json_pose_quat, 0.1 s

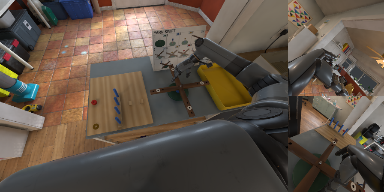R 503 -366 120, -6 0 -100, 3 100 0, 68, tips 17 -11 122, 29 103 124, 6 44 78, -13 40 73. L 437 460 693, 99 -13 1, -13 -96 -24, 96, tips 17 13 122, 29 -106 123, 6 -107 125, -18 -107 121. Base. Head -13 62. Camera 113 -15 697, 46 -11 -88, -23 -97 0
{"right": {"position": [0.503, -0.366, 0.120], "rotation": [0.032, -0.013, -0.999, 0.000], "gripper": 0.068, "thumb": [0.017, -0.011, 0.122], "index": [0.029, 0.103, 0.124], "middle": [0.006, 0.044, 0.078], "ring": [-0.013, 0.040, 0.073]}, "left": {"position": [0.437, 0.460, 0.693], "rotation": [0.037, -0.692, 0.131, -0.709], "gripper": 0.096, "thumb": [0.017, 0.013, 0.122], "index": [0.029, -0.106, 0.123], "middle": [0.006, -0.107, 0.125], "ring": [-0.018, -0.107, 0.121]}, "base": [0.000, 0.000, 0.000], "head": [-0.234, 1.075]}

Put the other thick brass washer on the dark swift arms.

{"right": {"gripper": 0.069, "thumb": [0.017, -0.013, 0.122], "index": [0.029, 0.105, 0.124], "middle": [0.006, 0.043, 0.075], "ring": [-0.013, 0.040, 0.068]}, "left": {"position": [0.437, 0.460, 0.692]}}
